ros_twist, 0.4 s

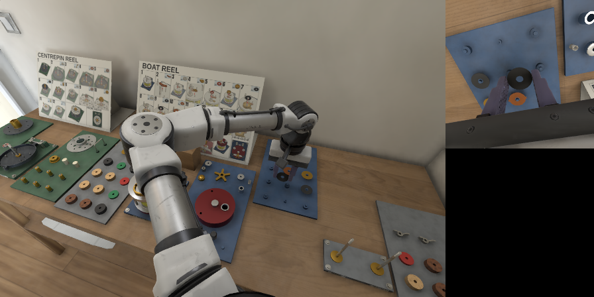R 730 -22 74, 0 0 -100, 0 100 0, 37. Base. Head 18 43. Camera 249 25 602, 70 23 -68, 31 -95 0

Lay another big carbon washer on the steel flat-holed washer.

twist: {linear: {x: -0.109, y: 0.200, z: 0.118}, angular: {x: 0.00, y: 0.00, z: 0.00}}
gripper: {position: 0.033}
cmd_vel: {linear: {x: 0.000, y: 0.000}, angular: {z: 0.000}}
head: {pan: 0.00, tilt: 0.00}
